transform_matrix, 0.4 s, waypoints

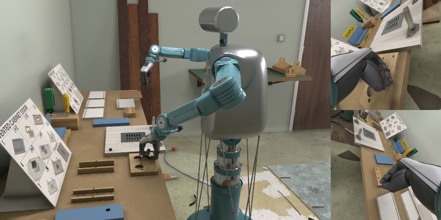R 500 -381 183, 0 0 -100, 50 87 1, 0, tips 8 40 123, 20 47 125, 3 51 126. L 371 358 16, 0 0 -100, -86 51 0, 1, tips 18 -34 106, 18 -57 108, 7 -43 72. Base. Camera 189 1550 602, 9 -95 -29, -100 -10 1
right matrix: -0.866 0.500 0.004 0.500 0.500 0.866 0.004 -0.381 -0.001 0.006 -1.000 0.183; gripper: 0.000; thumb: 0.008 0.040 0.123; index: 0.020 0.047 0.125; middle: 0.003 0.051 0.126
left matrix: -0.507 -0.862 0.004 0.371 -0.862 0.507 -0.002 0.358 0.000 -0.004 -1.000 0.016; gripper: 0.001; thumb: 0.018 -0.034 0.106; index: 0.018 -0.057 0.108; middle: 0.007 -0.043 0.072
base: 0.000 0.000 0.000

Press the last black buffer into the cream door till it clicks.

right thumb: 0.008 0.042 0.123; middle: 0.003 0.049 0.125
left matrix: -0.507 -0.862 0.004 0.372 -0.862 0.507 -0.002 0.357 0.000 -0.004 -1.000 0.028; gripper: 0.000; thumb: 0.018 -0.040 0.104; index: 0.020 -0.049 0.105; middle: 0.007 -0.043 0.067
